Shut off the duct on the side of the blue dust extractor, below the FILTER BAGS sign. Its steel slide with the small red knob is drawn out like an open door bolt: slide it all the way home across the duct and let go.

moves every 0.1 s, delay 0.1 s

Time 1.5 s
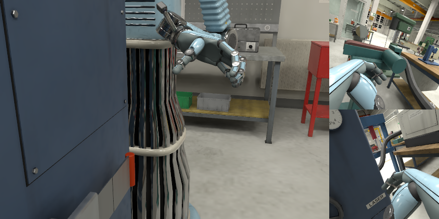C517 R381552507546553429416500446108t516523626i525655627m507655627r489656622l472656603e380466592 L522532423463554425410500544108t516477626i525345627m507345627r489344622l472344603e549525531

hold
L498502498500502500500
L496506494500506499500
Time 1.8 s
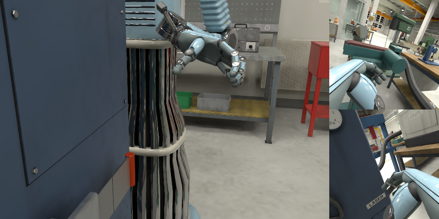C517 R381552507546553429416500446108t516523626i525655627m507655627r489656622l472656603e380466592 L522532422462554425411500545108t516477626i525345627m507345627r489344622l472344603e549525531

L493511489501510498500
L490515487501513498500
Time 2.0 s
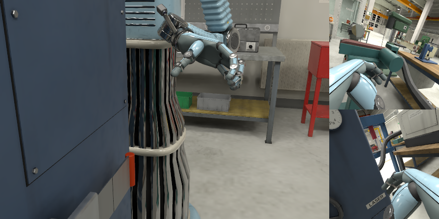C517 R381552507546553429416500446108t516523626i525655627m507655627r489656622l472656603e380466592 L520534420458555428414501551108t516477626i525345627m507345627r489344622l472344603e553524530

L487517487501516498500
L485519487502518497500e528491484
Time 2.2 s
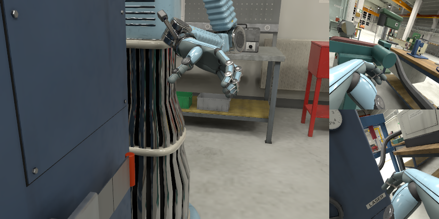C517 R381552507546553429416500446108t516523626i525655627m507655627r489656622l472656603e380466592 L517538417450557434421502561108t516477626i525345627m507345627r489344622l472344603e557523527

L485521488502518497500e528490481
L485522490501518497500e526489482
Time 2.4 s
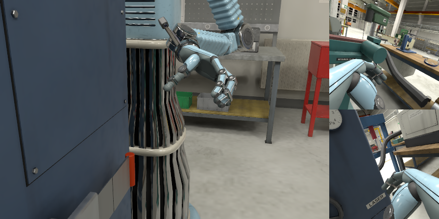C517 R381552507546553429416500446108t516523626i525655627m507655627r489656622l472656603e380466592 L513543415443559442430503572108t516477626i525345627m507345627r489344622l472344603e564521523

L485522493501519497500
L485522496502519497500
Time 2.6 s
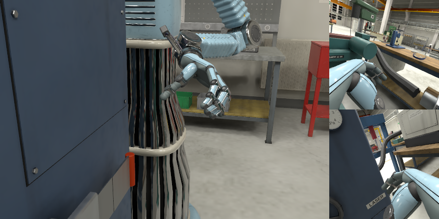C517 R381552507546553429416500446108t516523626i525655627m507655627r489656622l472656603e380466592 L509548413437560451441504581108t516477626i525345627m507345627r489344622l472344603e569518519

L485523498502519498500
L486523500502519498500
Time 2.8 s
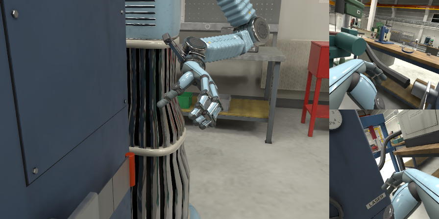C517 R381552507546553429416500446108t516523626i525655627m507655627r489656622l472656603e380466592 L505553413432562462454504589108t516477626i525345627m507345627r489344622l472344603e573516516

L487523502501519497500
L488523505501518497500e514490482
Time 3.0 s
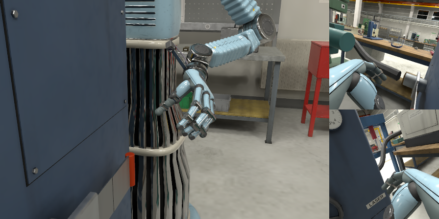C517 R381552507546553429416500446108t516523626i525655627m507655627r489656622l472656603e380466592 L502559414428564472467504594108t516477626i525345627m507345627r489344622l472344603e576514512

L489523507502518497500e512490481
L490523508502519497500e509492484
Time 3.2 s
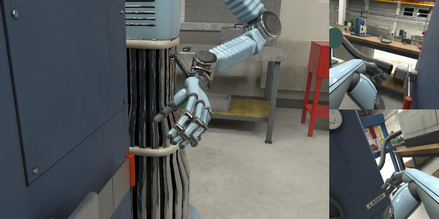C517 R381552507546553429416500446108t516523626i525655627m507655627r489656622l472656603e380466592 L500564416427566483480503598108t516477626i525345627m507345627r489344622l472344603e578512508

L492524510502519497500e506494487
L493524512501518497500e504496488
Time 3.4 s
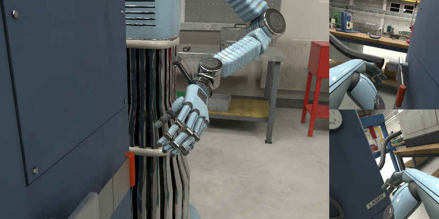C517 R381552507546553429416500446108t516523626i525655627m507655627r489656622l472656603e380466592 L498569419426567495495502600108t516477626i525345627m507345627r489344622l472344603e580511506

L494523513501517497500e502498490
L496520512501515497500
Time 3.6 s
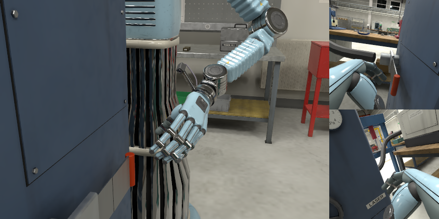C517 R381552507546553429416500446108t516523626i525655627m507655627r489656622l472656603e380466592 L496575422428569505509502600108t516477626i525345627m507345627r489344622l472344603e580511504

L499515510501512498500
L500512508501509498500
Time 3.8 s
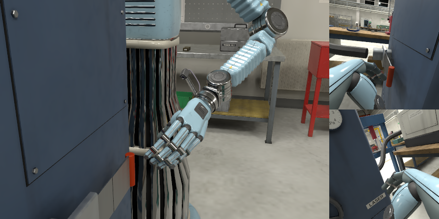C517 R381552507546553429416500446108t516523626i525655627m507655627r489656622l472656603e380466592 L496578425430570513518501598108t516477626i525345627m507345627r489344622l472344603e579511503

L500507505501505499500
hold
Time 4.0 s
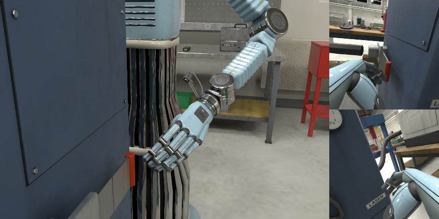C517 R381552507546553429416500446108t516523626i525655627m507655627r489656622l472656603e380466592 L496580426431570516523500597108t516477626i525345627m507345627r489344622l472344603e579511502

hold
hold
hold
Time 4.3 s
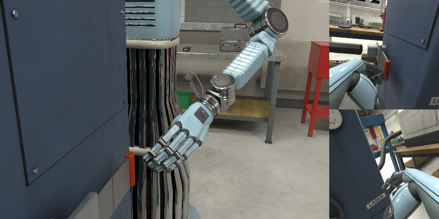C517 R381552507546553429416500446108t516523626i525655627m507655627r489656622l472656603e380466592 L496580426431570516523500597108t516477626i525345627m507345627r489344622l472344603e579511502

hold
L500500499
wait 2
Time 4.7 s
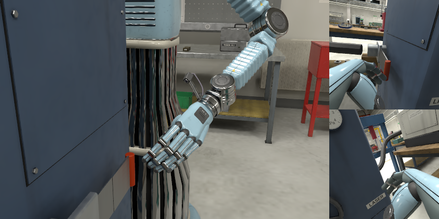C517 R381552507546553429416500446108t516523626i525655627m507655627r489656622l472656603e380466592 L496580426431570516523500597108t516477626i525345627m507345627r489344622l472344603e579511502

L498500500
L491499500
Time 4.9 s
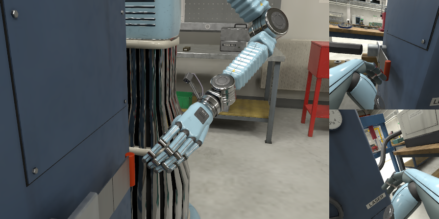C517 R381552507546553429416500446108t516523626i525655627m507655627r489656622l472656603e380466592 L496580426431570516523500597108t516477626i525345627m507345627r489344622l472344603e579511502

L483499499
L481500496
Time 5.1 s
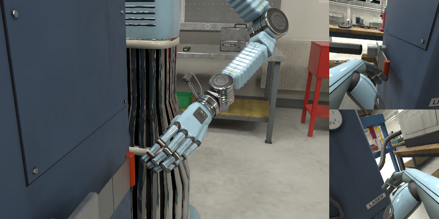C517 R381552507546553429416500446108t516523626i525655627m507655627r489656622l472656603e380466592 L493580426431570516523500597108t516477626i525345627m507345627r489344622l472344603e579511500

L482499492
L487499488
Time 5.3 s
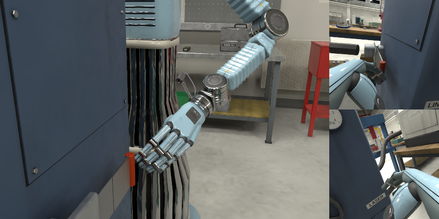C517 R381552507546553429416500446108t516523626i525655627m507655627r489656622l472656603e380466592 L489580425431570516523500597108t516477626i525345627m507345627r489344622l472344603e577512495

L492500485
L495500482
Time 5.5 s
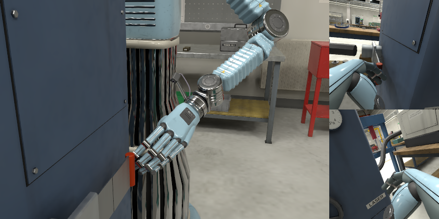C517 R381552507546553429416500446108t516523626i525655627m507655627r489656622l472656603e380466592 L486580421431570516523500597108t516477626i525345627m506345627r489344622l472344603e576512492

L495499480
L494500478
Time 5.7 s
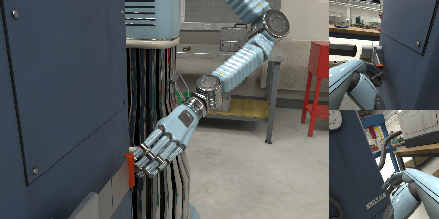C517 R381552507546553429416500446108t516523626i525655627m507655627r489656622l472656603e379466592 L485580418431570516522500597108t516477626i525345627m506347628r489344622l472344603e575512488

L495500478m500497499
L495499479
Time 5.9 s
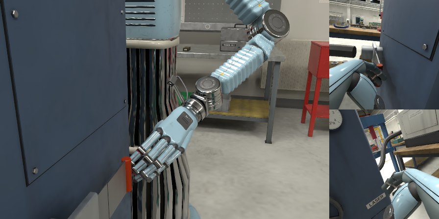C517 R381552507546553429416500446108t516523626i525655627m507655627r489656622l472656603e379466592 L484580413431570516522500597108t516477626i525345627m506347628r489344622l472344603e574513484

L495499481m500496499
L495499483m501496499
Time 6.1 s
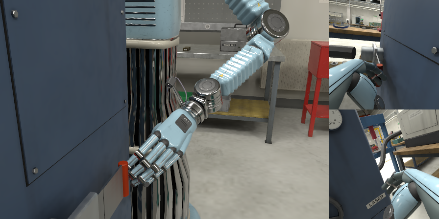C517 R381552507546553429416500446108t516523626i525655627m507655627r489656622l472656603e380466592 L483580409431570516522500597108t516477626i525345628m506347628r489344622l472344603e572512480

L496499486m501495499
L497499488
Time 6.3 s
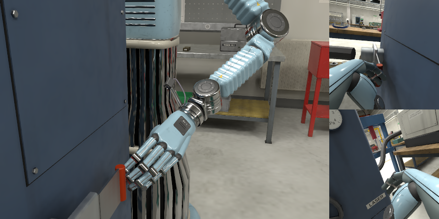C517 R381552507546553429416500446108t516523626i525655627m507655627r489656622l472656603e380466592 L483580406431570516522500597108t516477626i525345627m506346628r489344622l472344603e571512478

L497499489
Lm501494498
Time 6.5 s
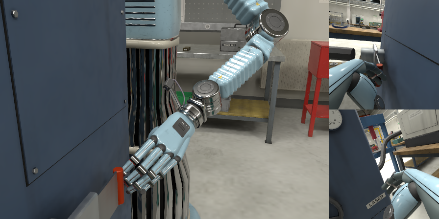C517 R381552507546553429416500446108t516523626i525655627m507655627r489656622l472656603e379466592 L482580404431570516522500597108t516477626i525346628m506348628r489344622l472344603e570512477

L498500494
Li500497499m501491497
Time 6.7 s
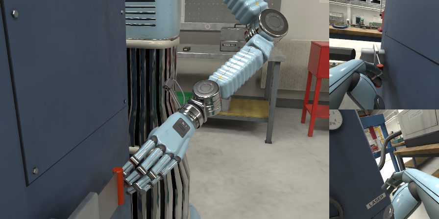C517 R381552507546553429416500445108t516523626i525655627m507655627r489656622l472656603e379466592 L482580404431570516522500598108t516477626i525347629m506349629r489344622l472344603e570513477

Li500496498m501490497
L497499494i499495498
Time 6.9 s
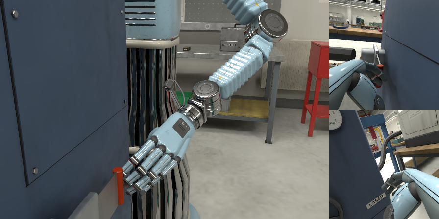C517 R381552507546553429416500446108t516523626i525655627m507655627r489656622l472656603e379466592 L482580403431571515522500598108t516477626i525348629m506349628r489344622l472344603e570513477

L496499492m501489497
L496499490i499494497m501488496
Lm501487496
